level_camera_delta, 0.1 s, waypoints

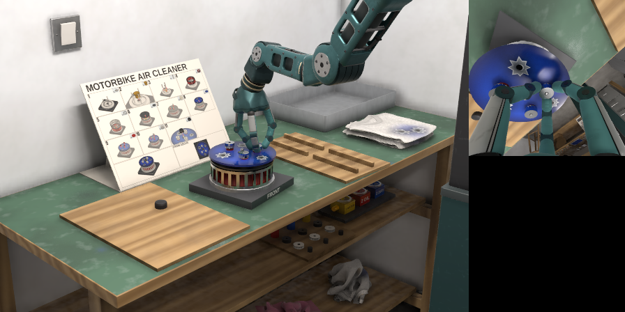R 58 621 1710, 14 98 -10, 80 -18 -57, 22, tips 0 -19 152, 17 10 153, -17 10 152. Base. Camera 1541, 0 36 93, 100 0 0

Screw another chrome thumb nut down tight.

R498499498500418500507t500496500i503502500m497502500 B500500500
